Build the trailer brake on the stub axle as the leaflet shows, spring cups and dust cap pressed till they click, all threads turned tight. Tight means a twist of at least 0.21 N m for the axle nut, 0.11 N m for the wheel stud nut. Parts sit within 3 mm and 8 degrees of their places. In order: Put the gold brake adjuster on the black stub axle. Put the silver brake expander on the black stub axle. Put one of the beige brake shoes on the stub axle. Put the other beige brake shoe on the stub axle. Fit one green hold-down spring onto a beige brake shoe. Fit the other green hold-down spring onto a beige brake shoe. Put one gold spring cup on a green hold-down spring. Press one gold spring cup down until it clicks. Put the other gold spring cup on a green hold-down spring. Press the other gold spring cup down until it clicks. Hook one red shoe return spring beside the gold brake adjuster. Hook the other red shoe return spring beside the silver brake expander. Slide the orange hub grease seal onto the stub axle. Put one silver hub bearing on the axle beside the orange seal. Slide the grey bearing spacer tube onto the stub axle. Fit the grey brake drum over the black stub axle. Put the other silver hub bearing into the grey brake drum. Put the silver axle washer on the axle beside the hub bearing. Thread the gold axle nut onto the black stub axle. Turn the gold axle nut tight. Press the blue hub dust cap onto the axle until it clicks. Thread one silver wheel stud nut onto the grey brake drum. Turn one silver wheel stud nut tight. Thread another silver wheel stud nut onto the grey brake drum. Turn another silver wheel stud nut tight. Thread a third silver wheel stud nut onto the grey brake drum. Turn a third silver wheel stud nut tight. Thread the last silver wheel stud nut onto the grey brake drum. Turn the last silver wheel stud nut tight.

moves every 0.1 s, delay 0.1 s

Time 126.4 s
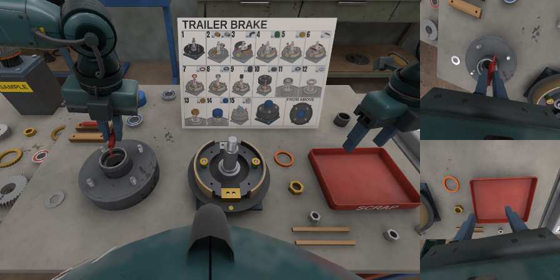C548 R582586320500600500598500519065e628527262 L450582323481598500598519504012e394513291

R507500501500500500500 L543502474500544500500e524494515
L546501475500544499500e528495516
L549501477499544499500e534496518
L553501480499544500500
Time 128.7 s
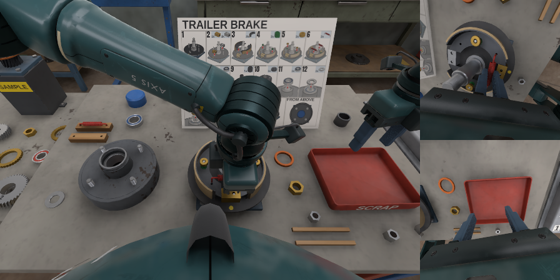C548 R585586320500600500598500519065e629528260 L511594306500598520500520402012e441517311

L500509500
L500508500
L500506500
hold
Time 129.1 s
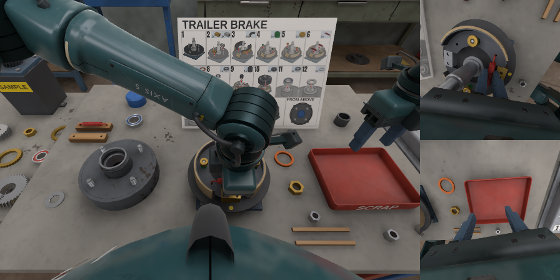C548 R585586320500600500598500519065e629528260 L511597306500598520499520402012e441519311

hold
hold
L500500500500500500510
L500500500500500500506
hold
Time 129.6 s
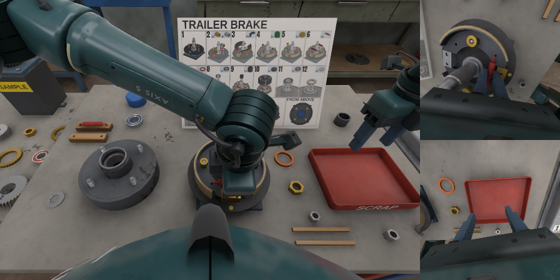C548 R585586320500600500598500519065e629528260 L511598306500598520499520402020e442519311

hold
L500497500
L499492499
L496485499
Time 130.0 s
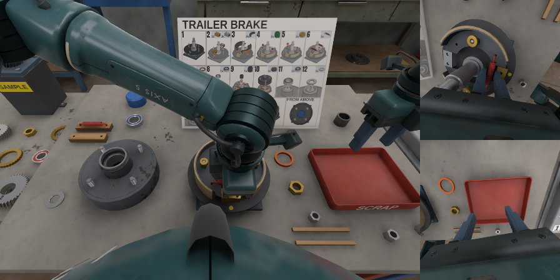C548 R585586320500600500598500519065e629528260 L511597306500598520500520402018e441519311

L492478500499500500500
L483476505498500501500
L471480512497500500500
L461487519496500500500
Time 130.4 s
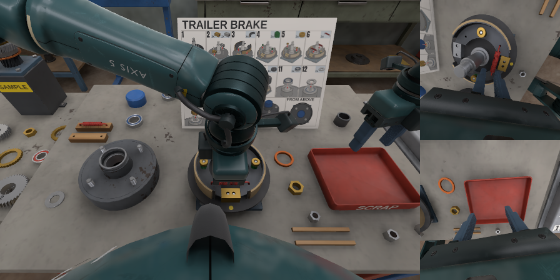C548 R585586320500600500598500519065e629528260 L505588307500598518499518402018e435515310

L454495525495500500500e449503488
L450502529495500500500
L450505530495500500500
L450508531494500501500
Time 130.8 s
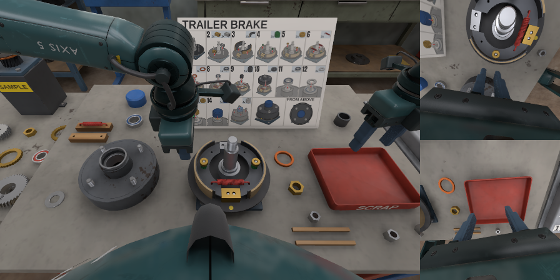C548 R585586320500600500598500519065e629528260 L484586319500599511499511401018e413516305

L451509530493500500500
L451509530493500500500
L451509531494500500500e479509487
L450509531493501500500
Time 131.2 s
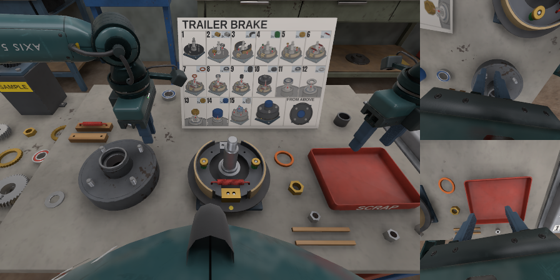C548 R585586320500600500598500519065e629528260 L462590332501600501500501400018e397523298

L450508531494501501500
L451508530494500501500
L451509530494500500500
L452509530495500500500
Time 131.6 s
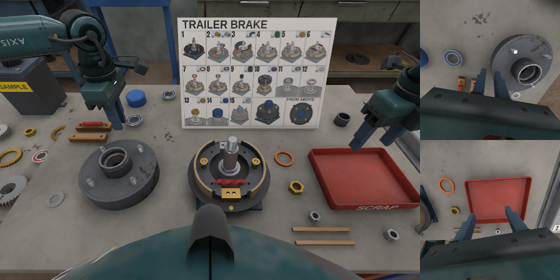C548 R585586320500600500598500519065e629528260 L439594346500600490500490400018e392527294

L453509530496500500500
L457509528496501500500
L463509524497501501500
L471508520498500501500
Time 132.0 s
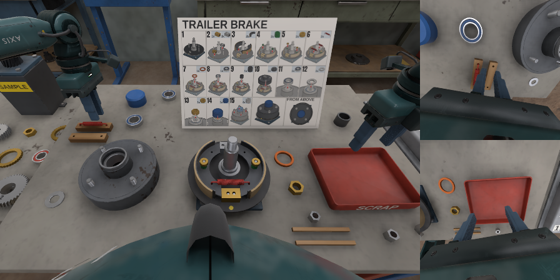C548 R585586320500600500598500519065e629528260 L419598358501598482499483402018e394532297

L478508515
L486508510
L493507505
L498505503
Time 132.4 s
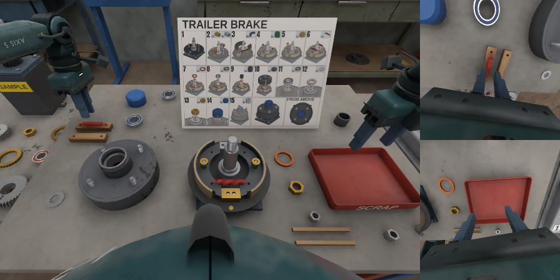C548 R585586320500600500598500519065e629528260 L410602364500598481499481402018e399536301

hold
L501501500
hold
hold
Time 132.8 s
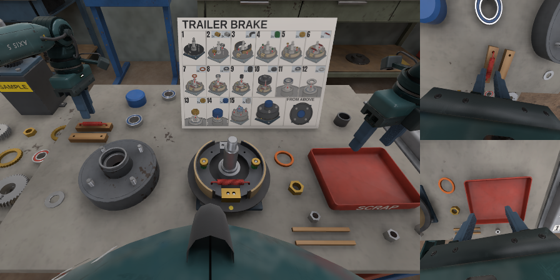C548 R585586320500600500598500519065e629528260 L410603364500598481499481402018e399537301

hold
L500502500500500500505
L500505499
L500510498
L499513497
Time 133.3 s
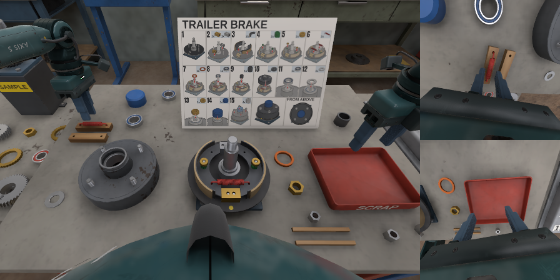C548 R585586320500600500598500519065e629528260 L410604364500598481499481402023e399537301

L499513497
L500511498
L500508499
L500505499
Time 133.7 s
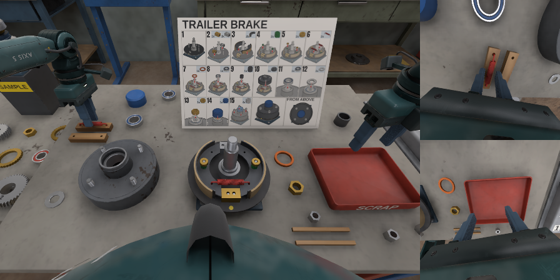C548 R585586320500600500598500519065e629528260 L410609363500598481499481402023e399539301

hold
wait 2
L500500500500500500485
hold
hold
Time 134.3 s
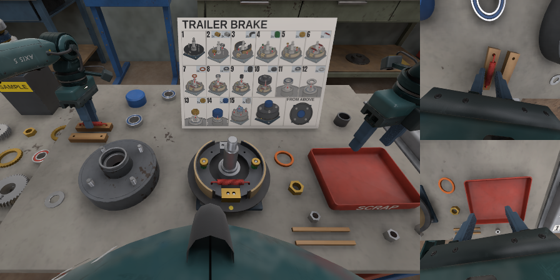C548 R585586320500600500598500519065e629528260 L410610363500598481499481402023e398540300

hold
hold
hold
L500497500
L500491500e501493500
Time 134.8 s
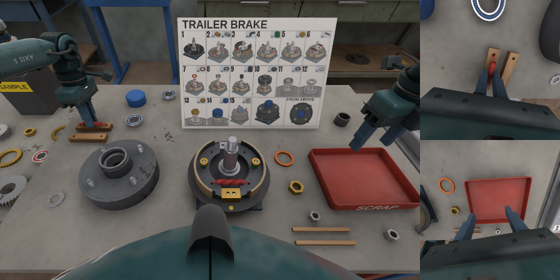C548 R585586320500600500598500519065e629528260 L410610362500598481499481402012e398540300

L501487500e500490500
L504485499
L511485496
L522485492
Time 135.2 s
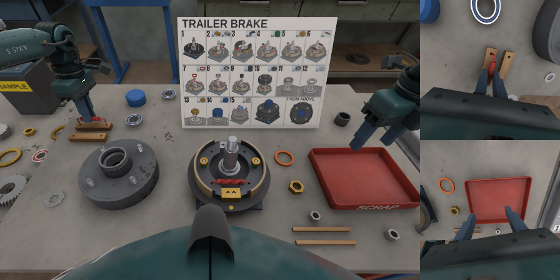C548 R585586320500600500598500519065e629528260 L411604362500598481499481402012e398536300

L535486487
L547487483499500500500
L554487481
L558488480
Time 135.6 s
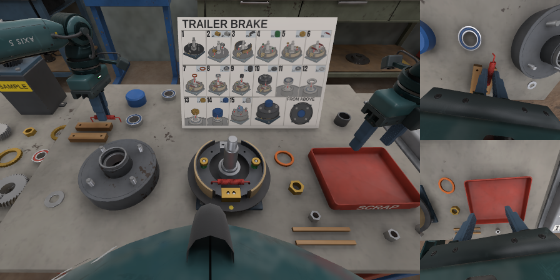C548 R585586320500600500598500519065e629528260 L428598356499598481499481402012e397532299

L560488479
L558489479e518489510
L558489480
L558490480
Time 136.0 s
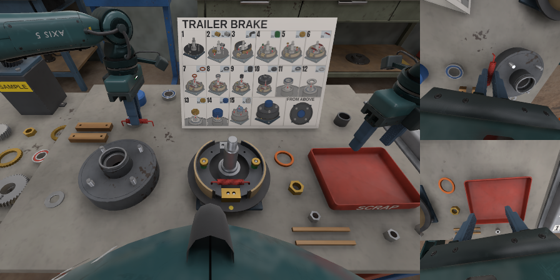C548 R585586320500600500598500519065e629528260 L454593347500598481499481402012e403528302

L560490479
L559489479
L558489479
L557491480500500500500
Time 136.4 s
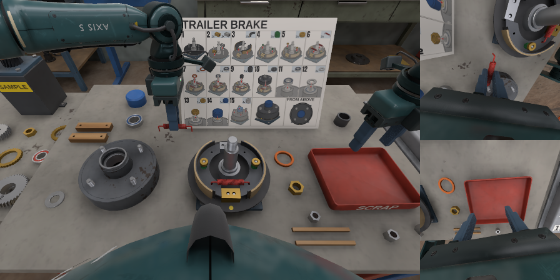C548 R585586320500600500598500519065e629528260 L484588336500598481499481402012e420525309

L554495482e540494508
L549499484
L540504486
L529511489
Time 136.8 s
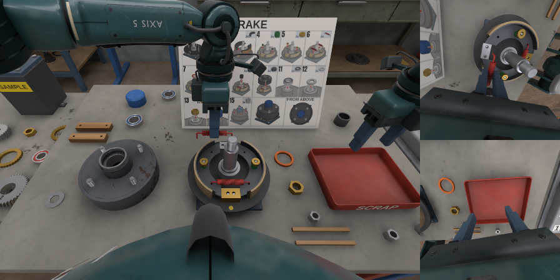C548 R585586320500600500598500519065e629528260 L504587330500598481499481402012e433523312

L517513494
L507511498
L501508500
L500504500
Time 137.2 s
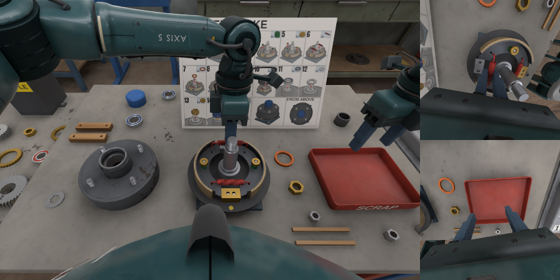C548 R585586320500600500598500519065e629528260 L511592327500598481499481402012e441526313

hold
hold
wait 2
L499501500499500500500
L499502500498500500500
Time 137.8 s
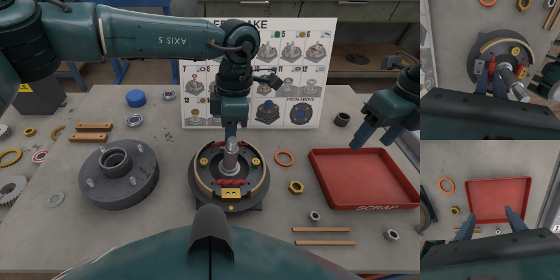C548 R585586320500600500598500519065e629528260 L511593327500598481499481402012e441526313

L499504500
L500505500
L500508500
L500509500
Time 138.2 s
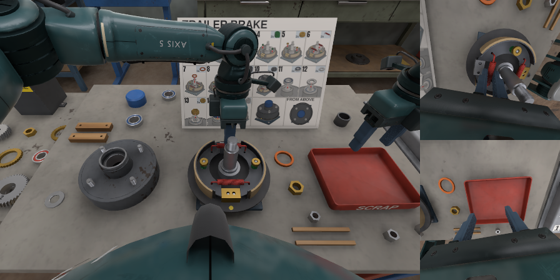C548 R585586320500600500598500519065e629528260 L510595327500598480499480402012e441528313

L500508500
L500506500
hold
hold
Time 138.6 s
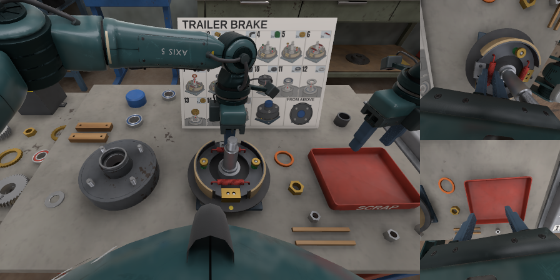C548 R585586320500600500598500519065e629528260 L510598327500598480499480402012e441530313

L500500500
hold
L500500500500500500510
L500500500500500500506
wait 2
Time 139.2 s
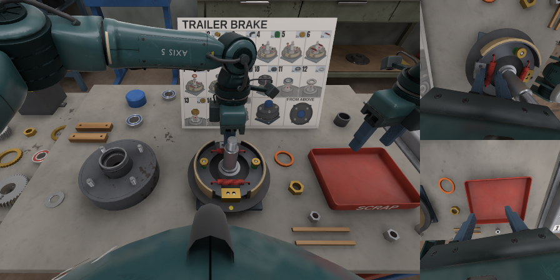C548 R585586320500600500598500519065e629528260 L510598327500598480499480402019e441530313

R499500500 L500499501
R495502502 L500495502
R489506504500499500500 L498490503
R479511507500496500500 L490487508500498500500
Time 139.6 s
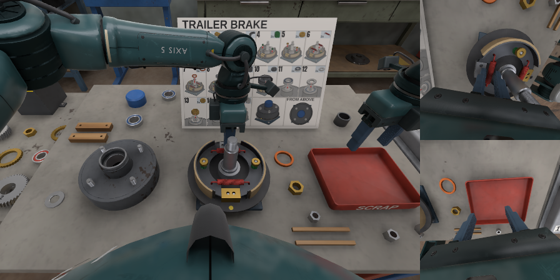C548 R583587321500600500598500519065e629527261 L510596328500598480499480402018e441529313

R469515510500493500500 L480486515501495500500
R459520514500488500500 L468491521502492500500
R453524517500485500500e473493543 L458497526503489501500
R454524516500485500500 L451503529504485501500
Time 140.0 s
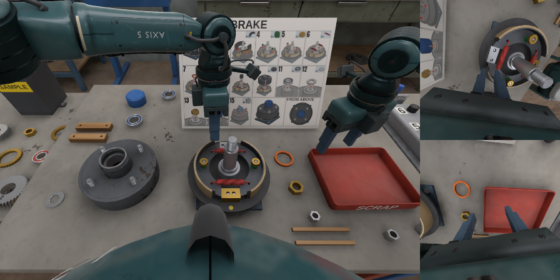C548 R568594326500600500595500532065e623526273 L499592335502598482509482402018e434527312

R460521513500487500500 L449507529505483501500e463498491
R469518510501491501500 L450510528505482501500e468499491
R477516507501494501500 L449511530505480502500
R487512504 L447511530504480502500
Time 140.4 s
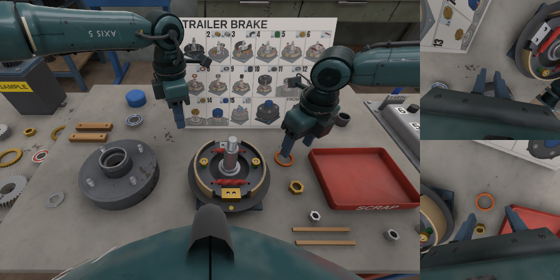C548 R553603331500600500588500548065e611525289 L477595348504599490534489407018e418526309

R495508502 L448512528504481502500
R499505501 L450512527504482503500
L452512527504484503500
L459510523503488502500
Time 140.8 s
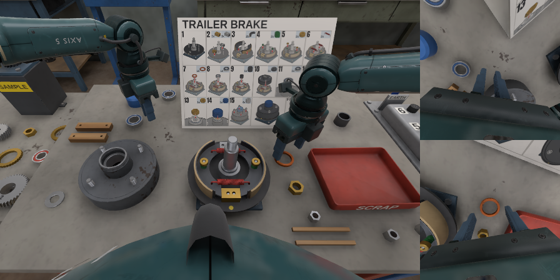C548 R550607332500600500587500549065e608527292 L454600361502600497560496420018e408529305

L465510519502491502500
L472510515501494502500
L480509511501496501500
L489508506
